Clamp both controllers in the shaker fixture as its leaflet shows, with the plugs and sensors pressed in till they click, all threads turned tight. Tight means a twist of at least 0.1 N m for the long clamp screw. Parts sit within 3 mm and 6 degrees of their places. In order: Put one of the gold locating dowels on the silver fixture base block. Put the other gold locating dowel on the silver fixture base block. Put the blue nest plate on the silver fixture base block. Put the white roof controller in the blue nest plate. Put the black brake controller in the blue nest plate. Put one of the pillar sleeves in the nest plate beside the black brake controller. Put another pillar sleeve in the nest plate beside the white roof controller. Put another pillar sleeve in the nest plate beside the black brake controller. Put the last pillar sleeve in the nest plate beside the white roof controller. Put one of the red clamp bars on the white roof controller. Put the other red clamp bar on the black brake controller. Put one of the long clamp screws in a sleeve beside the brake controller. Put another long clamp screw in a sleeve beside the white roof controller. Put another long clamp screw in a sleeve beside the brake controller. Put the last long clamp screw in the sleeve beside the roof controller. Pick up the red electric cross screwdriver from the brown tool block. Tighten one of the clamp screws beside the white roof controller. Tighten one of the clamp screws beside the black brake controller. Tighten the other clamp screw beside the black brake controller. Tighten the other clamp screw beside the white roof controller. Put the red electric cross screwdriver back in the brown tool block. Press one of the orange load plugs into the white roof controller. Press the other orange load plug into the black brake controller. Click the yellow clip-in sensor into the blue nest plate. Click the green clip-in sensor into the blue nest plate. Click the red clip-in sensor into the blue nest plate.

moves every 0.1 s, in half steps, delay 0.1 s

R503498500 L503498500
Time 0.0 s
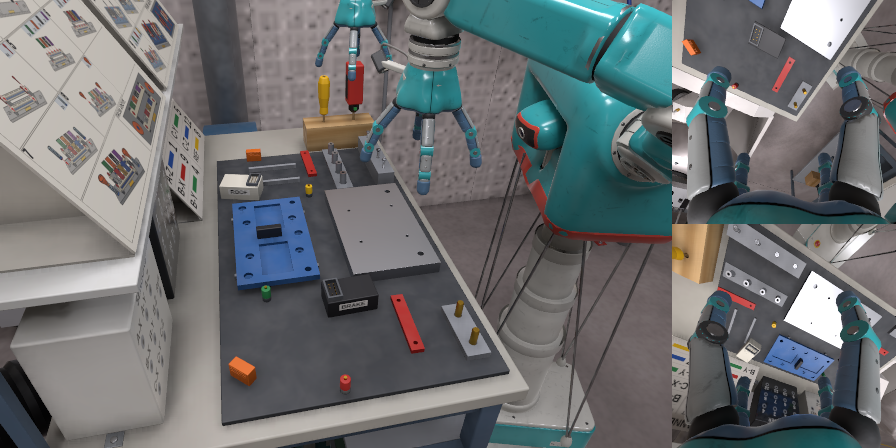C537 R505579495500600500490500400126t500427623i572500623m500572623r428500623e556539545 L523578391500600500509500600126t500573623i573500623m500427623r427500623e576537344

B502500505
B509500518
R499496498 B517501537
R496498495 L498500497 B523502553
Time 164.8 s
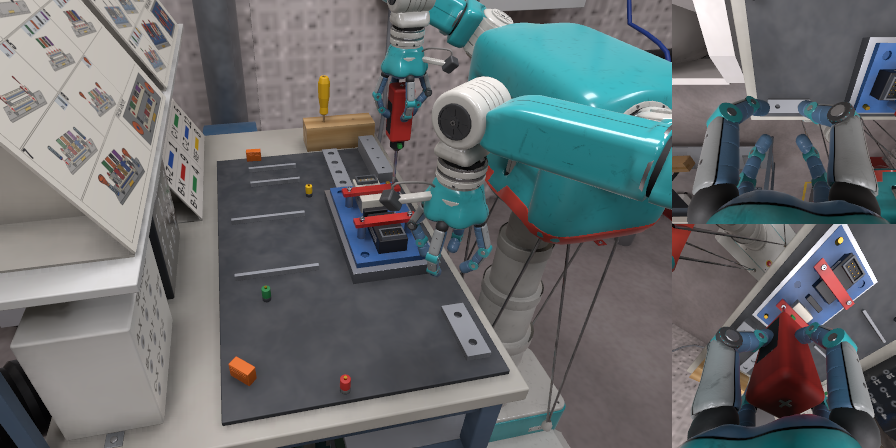C537 R527593467499600499402499480035t500477621i524500621m500525621r476500621e513543539 L533609376500600500417500555045t500529623i529500623m500471623r471500623e589552330

hold
hold
hold
hold
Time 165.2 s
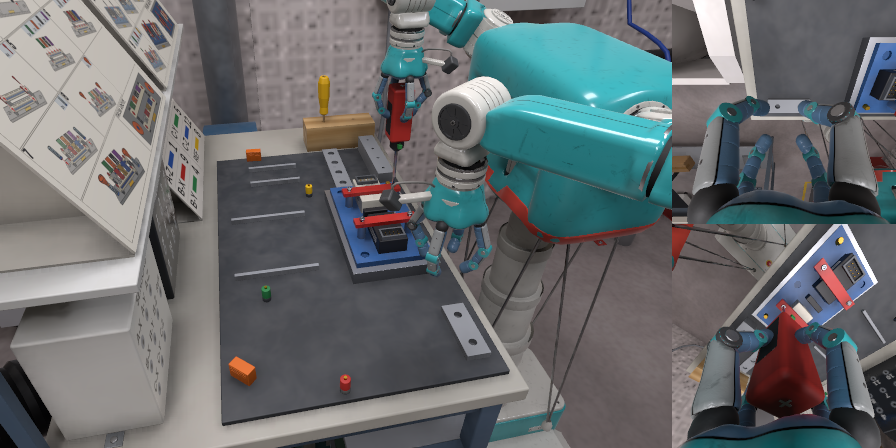C537 R526593467500600499402499480035t500477621i524500621m500525621r476500621e513543539 L533609376500600500417500555045t500529623i529500623m500471623r471500623e589552330

hold
hold
hold
hold
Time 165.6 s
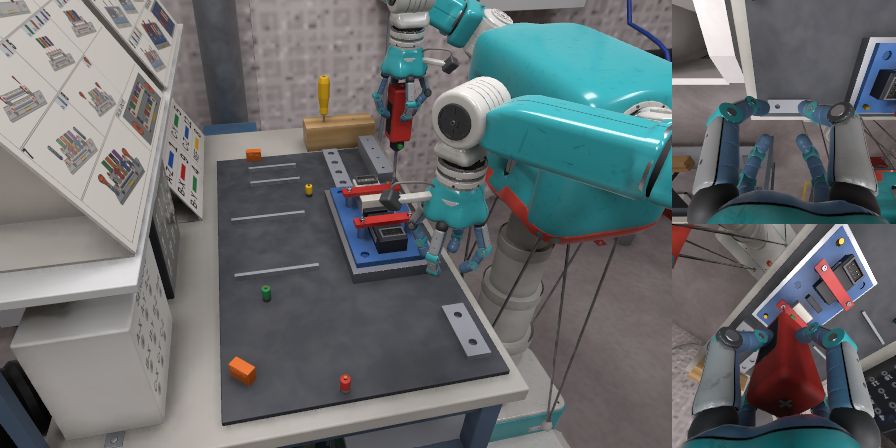C537 R526593467500600499402499479035t500477621i524500621m500525621r476500621e513543539 L533609376500600500417500555045t500529623i529500623m500471623r471500623e589552330

hold
hold
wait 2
R500512503503500500500
R500506503503494500500
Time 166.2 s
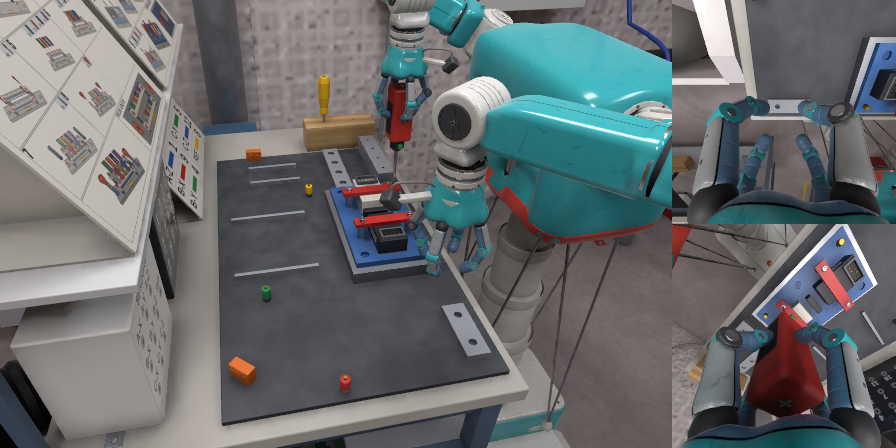C537 R526593467499600499402499478035t500477621i524500621m500525621r476500621e513543539 L533609376500600500417500555045t500529623i529500623m500471623r471500623e589552330

R500500503502492499500
R500496503500492500500
R501496502500494500500
hold
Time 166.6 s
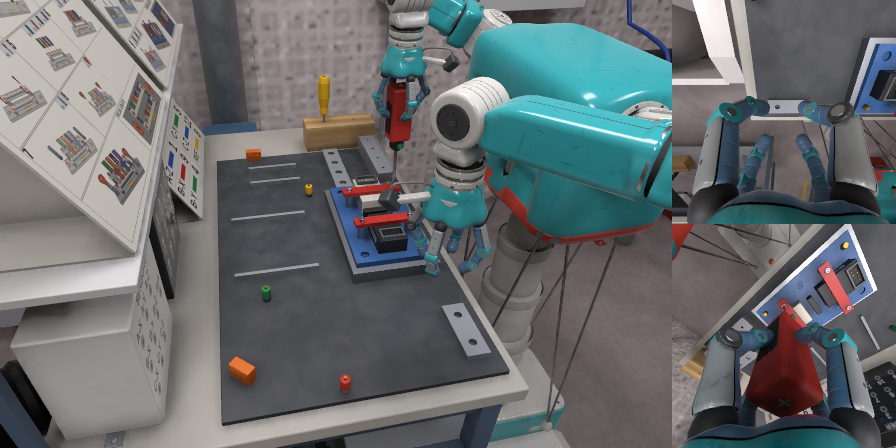C537 R526593467500600500404500472035t500476621i524500621m500525621r476500622e512543539 L533609376500600500417500555045t500529623i529500623m500471623r471500623e589552330

hold
R504472495
R505454484500502500500
R512466452500506500500
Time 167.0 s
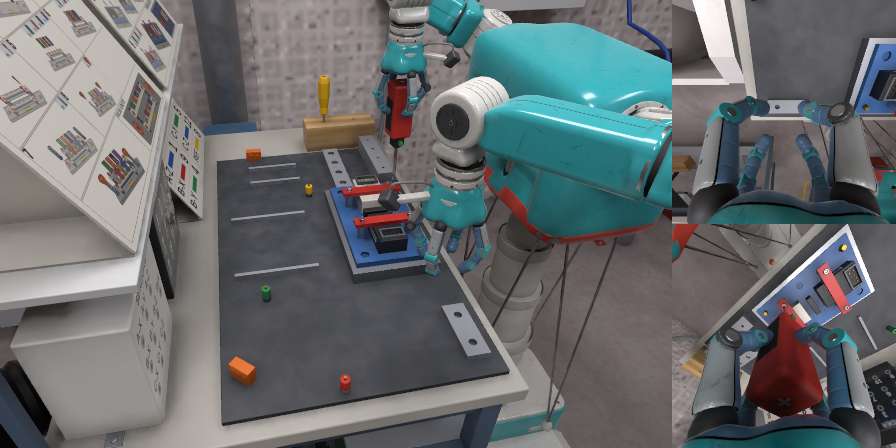C537 R526590467500600500404500471035t500476621i524500621m500525621r476500622e513543538 L533609376500600500417500555045t500529623i529500623m500471623r471500623e589552330

R518490420501508502500e511486420
R519500407501510502500e517488408
R520500411500510500500e519494414
R516500431498508501500e518500433
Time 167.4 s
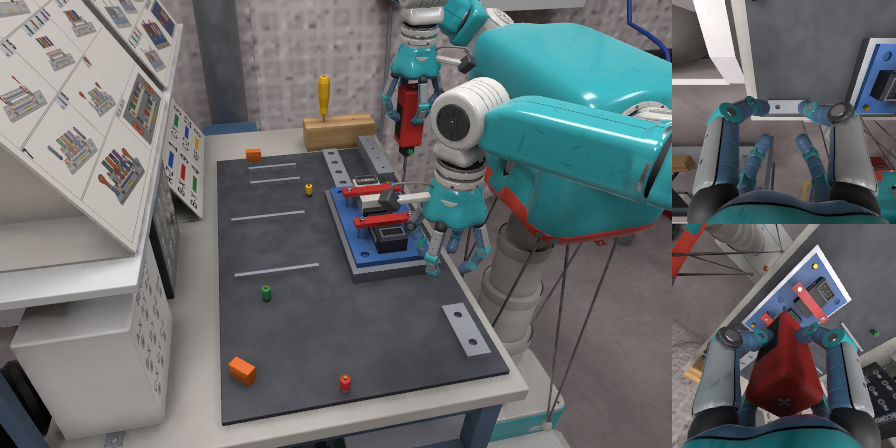C537 R530588449500600501403500477035t500476621i524500621m500525621r476500622e516539523 L533609376500600500417500555045t500529623i529500623m500471623r471500623e589552330

R512498452e515500452
R507498475500502500500e508500477
hold
hold
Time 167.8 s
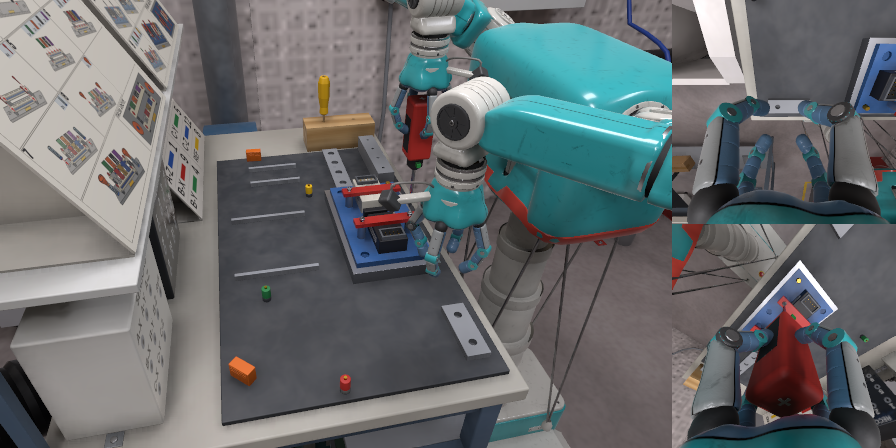C537 R532588440500600501402500480035t500476621i524500621m500525621r476500622e519539512 L533609376500600500417500555045t500529623i529500623m500471623r471500623e589552330

hold
R503502500498500501500
R504508499
R503510500
